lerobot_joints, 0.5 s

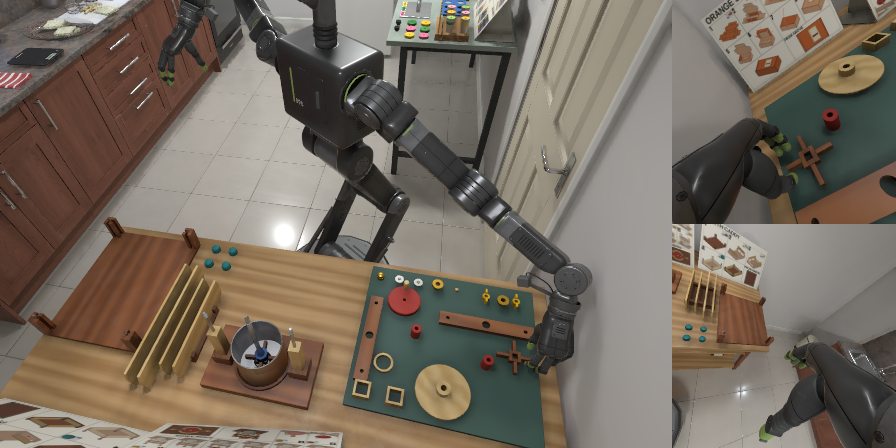R joints 40 115 -3 138 107 -71 44, 271 -317 437, 0 0 -100, 100 0 0, 96, tips 15 -12 123, 21 106 124, 4 106 125, -13 107 122, -28 104 102. L joints 157 125 -106 32 71 -66 -58, 72 828 48, 7 -10 -99, -83 -56 0, 33, tips 15 -23 125, 24 -70 126, 6 -71 126, -10 -40 66, -21 -39 59. Torso joints 373. Base. Camera 696 861 1042, -42 -52 -74, -74 67 -4
{"right_j1.pos": 39.8, "right_j2.pos": 114.9, "right_j3.pos": -3.4, "right_j4.pos": 138.3, "right_j5.pos": 107.0, "right_j6.pos": -71.4, "right_j7.pos": 44.2, "right_grip.pos": 100, "right_thumb_x.pos": 14.9, "right_thumb_y.pos": -12.0, "right_thumb_z.pos": 123.1, "right_index_x.pos": 21.1, "right_index_y.pos": 105.6, "right_index_z.pos": 124.2, "right_middle_x.pos": 3.9, "right_middle_y.pos": 106.3, "right_middle_z.pos": 125.3, "right_ring_x.pos": -12.5, "right_ring_y.pos": 106.7, "right_ring_z.pos": 121.6, "right_little_x.pos": -28.2, "right_little_y.pos": 104.4, "right_little_z.pos": 102.2, "left_j1.pos": 156.6, "left_j2.pos": 125.0, "left_j3.pos": -105.5, "left_j4.pos": 31.7, "left_j5.pos": 71.3, "left_j6.pos": -65.9, "left_j7.pos": -57.5, "left_grip.pos": 34, "left_thumb_x.pos": 14.7, "left_thumb_y.pos": -23.0, "left_thumb_z.pos": 124.7, "left_index_x.pos": 23.8, "left_index_y.pos": -70.3, "left_index_z.pos": 125.6, "left_middle_x.pos": 5.8, "left_middle_y.pos": -71.4, "left_middle_z.pos": 125.8, "left_ring_x.pos": -9.8, "left_ring_y.pos": -40.5, "left_ring_z.pos": 66.2, "left_little_x.pos": -21.1, "left_little_y.pos": -39.4, "left_little_z.pos": 59.3, "t1.pos": 372.7, "forward.pos": 0.0, "left.pos": 0.0, "turn_left.pos": 0.0}

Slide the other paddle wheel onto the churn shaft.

{"right_j1.pos": 39.9, "right_j2.pos": 114.9, "right_j3.pos": -3.4, "right_j4.pos": 138.3, "right_j5.pos": 107.0, "right_j6.pos": -71.4, "right_j7.pos": 44.2, "right_grip.pos": 100, "right_thumb_x.pos": 14.9, "right_thumb_y.pos": -12.0, "right_thumb_z.pos": 123.1, "right_index_x.pos": 21.1, "right_index_y.pos": 105.6, "right_index_z.pos": 124.3, "right_middle_x.pos": 3.9, "right_middle_y.pos": 106.3, "right_middle_z.pos": 125.3, "right_ring_x.pos": -12.6, "right_ring_y.pos": 106.7, "right_ring_z.pos": 121.6, "right_little_x.pos": -28.2, "right_little_y.pos": 104.3, "right_little_z.pos": 102.2, "left_j1.pos": 160.7, "left_j2.pos": 122.9, "left_j3.pos": -107.3, "left_j4.pos": 23.1, "left_j5.pos": 71.2, "left_j6.pos": -63.5, "left_j7.pos": -63.2, "left_grip.pos": 27, "left_thumb_x.pos": 14.8, "left_thumb_y.pos": -26.2, "left_thumb_z.pos": 124.5, "left_index_x.pos": 24.0, "left_index_y.pos": -67.2, "left_index_z.pos": 125.7, "left_middle_x.pos": 5.8, "left_middle_y.pos": -67.3, "left_middle_z.pos": 125.5, "left_ring_x.pos": -9.8, "left_ring_y.pos": -39.5, "left_ring_z.pos": 66.2, "left_little_x.pos": -21.1, "left_little_y.pos": -38.4, "left_little_z.pos": 59.3, "t1.pos": 372.7, "forward.pos": -0.1, "left.pos": 0.1, "turn_left.pos": 0.0}
